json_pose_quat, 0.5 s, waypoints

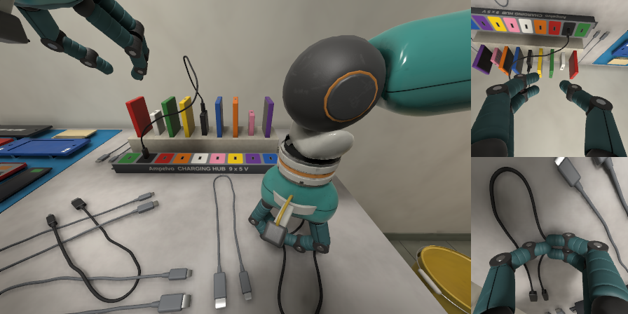R 344 -78 0, 1 0 -100, 52 85 1, 0, tips 0 -6 130, 12 4 130, -12 4 131. L 475 175 245, 71 -1 -70, 0 100 -1, 32, tips 0 25 146, 12 -24 147, -12 -24 146. Base. Head 0 33. Camera 197 0 260, 84 0 -54, 0 -100 0
{"right": {"position": [0.344, -0.078, 0.000], "rotation": [0.005, 0.271, 0.963, 0.002], "gripper": 0.000, "thumb": [0.000, -0.006, 0.130], "index": [0.012, 0.004, 0.130], "middle": [-0.012, 0.004, 0.131]}, "left": {"position": [0.475, 0.175, 0.245], "rotation": [0.386, 0.000, 0.922, -0.003], "gripper": 0.032, "thumb": [0.000, 0.025, 0.146], "index": [0.012, -0.024, 0.147], "middle": [-0.012, -0.024, 0.146]}, "base": [0.000, 0.000, 0.000], "head": [-0.001, 0.576]}

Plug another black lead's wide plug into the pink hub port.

{"right": {"position": [0.354, -0.075, 0.095], "rotation": [-0.004, 0.252, 0.967, 0.041], "thumb": [0.000, 0.002, 0.124], "index": [0.012, -0.002, 0.126], "middle": [-0.012, -0.003, 0.127]}, "left": {"middle": [-0.012, -0.023, 0.147]}, "head": [-0.002, 0.575]}
